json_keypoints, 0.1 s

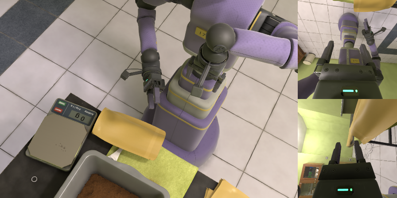R 311 -63 845, 81 59 -3, 17 -29 -94, 34. L 322 59 1119, 0 0 -100, 0 -100 0, 68. Camera 852 138 1910, -45 -18 -88, -52 85 9
{"right": {"points": [213.9, -133.1, 849.2, 306.6, -55.1, 870.8, 315.7, -70.6, 819.9]}, "left": {"points": [322.3, 59.1, 1239.1, 322.0, 15.4, 1119.0, 322.0, 103.4, 1119.2]}}

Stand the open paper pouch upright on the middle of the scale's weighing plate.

{"right": {"points": [210.3, -111.9, 802.7, 302.8, -39.7, 839.5, 313.9, -47.4, 787.2]}, "left": {"points": [322.4, 59.3, 1238.8, 322.2, 15.5, 1118.8, 322.2, 103.5, 1118.9]}}
